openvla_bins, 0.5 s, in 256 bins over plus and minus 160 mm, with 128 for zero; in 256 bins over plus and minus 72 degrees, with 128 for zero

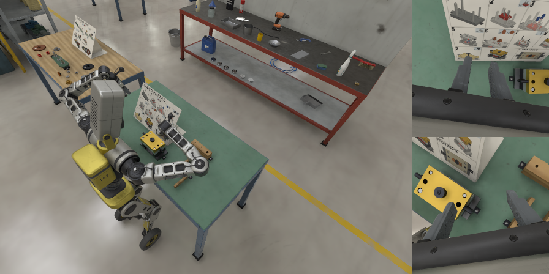R -233 -18 1322, -9 17 98, 100 2 9, 80. L -530 -312 1430, 34 34 88, 59 65 -48, 28. Base. Camera 2108, 7 -64 -77

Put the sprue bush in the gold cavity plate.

142 129 121 129 128 128 185 128 128 128 128 128 128 64 128 128 128
